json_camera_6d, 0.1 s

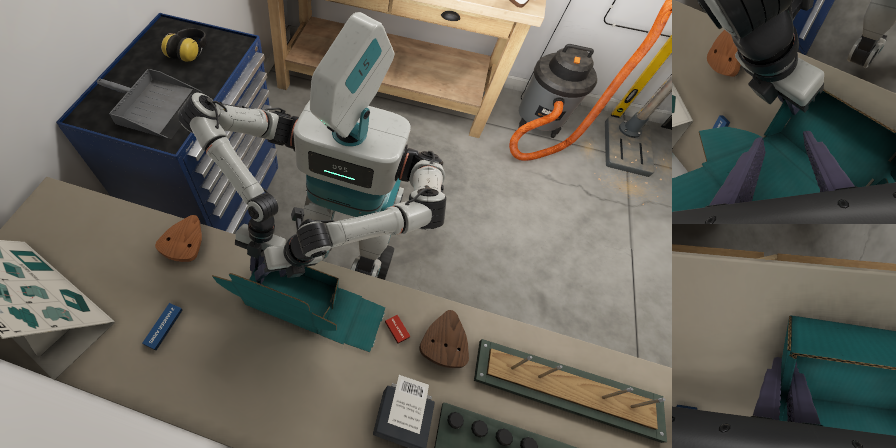R -229 158 1218, -17 77 61, 93 33 -16, 8. L -167 127 1070, -47 37 80, 84 -8 53, 56. Base. Camera 1151, 3 -52 -85
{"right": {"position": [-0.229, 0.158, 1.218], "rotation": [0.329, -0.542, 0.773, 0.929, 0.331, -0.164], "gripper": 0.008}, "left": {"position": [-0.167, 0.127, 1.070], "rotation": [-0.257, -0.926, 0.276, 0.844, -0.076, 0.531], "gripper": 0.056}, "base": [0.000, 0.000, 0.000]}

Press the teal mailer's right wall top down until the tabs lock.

{"right": {"position": [-0.228, 0.158, 1.218], "rotation": [0.330, -0.540, 0.774, 0.929, 0.330, -0.166], "gripper": 0.000}, "left": {"position": [-0.206, 0.121, 1.081], "rotation": [-0.023, -0.934, 0.356, 0.826, 0.183, 0.533], "gripper": 0.056}, "base": [0.000, 0.000, 0.000]}
